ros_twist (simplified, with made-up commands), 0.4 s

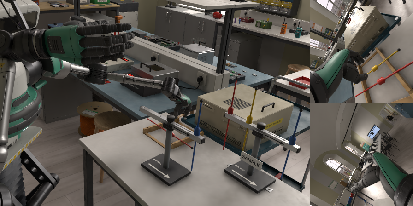R 441 -198 682, 76 63 15, 62 -77 10, 96, tips 15 -12 123, 21 106 124, 4 106 125, -13 107 122, -28 104 102. L 550 560 128, -12 23 -97, -68 -73 -9, 38, tips 15 -21 125, 24 -74 126, 6 -73 125, -10 -40 66, -21 -39 60. Base. Camera 631 -828 822, -14 90 -42, 98 18 7

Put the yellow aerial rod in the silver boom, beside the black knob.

right_twist: {linear: {x: 0.000, y: 0.000, z: 0.000}, angular: {x: 0.00, y: 0.00, z: 0.00}}
right_gripper: {position: 0.096}
right_thumb: {thumb_x: 0.000, thumb_y: 0.000, thumb_z: 0.000}
right_index: {index_x: 0.000, index_y: 0.000, index_z: 0.000}
right_middle: {middle_x: 0.000, middle_y: 0.000, middle_z: 0.000}
right_ring: {ring_x: 0.000, ring_y: 0.000, ring_z: 0.000}
right_little: {little_x: 0.000, little_y: 0.000, little_z: 0.000}
left_twist: {linear: {x: 0.019, y: 0.033, z: -0.129}, angular: {x: -0.08, y: -0.02, z: 0.07}}
left_gripper: {position: 0.038}
left_thumb: {thumb_x: 0.000, thumb_y: 0.000, thumb_z: 0.000}
left_index: {index_x: 0.000, index_y: 0.000, index_z: 0.000}
left_middle: {middle_x: 0.000, middle_y: 0.000, middle_z: 0.000}
left_ring: {ring_x: 0.000, ring_y: 0.000, ring_z: 0.000}
left_little: {little_x: 0.000, little_y: 0.000, little_z: 0.000}
cmd_vel: {linear: {x: 0.000, y: 0.000}, angular: {z: 0.000}}
